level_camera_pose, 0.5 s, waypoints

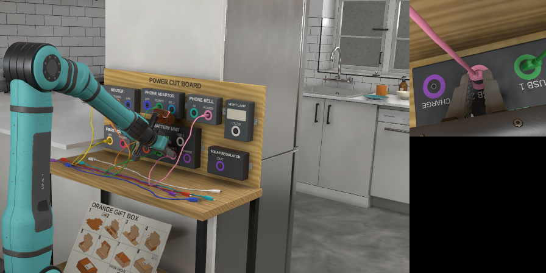R -120 471 1949, 51 57 65, -79 0 62, 16. Camera 545, 1 20 98, 100 -4 0
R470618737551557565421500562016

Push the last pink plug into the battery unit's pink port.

R470618737551557565421500562030
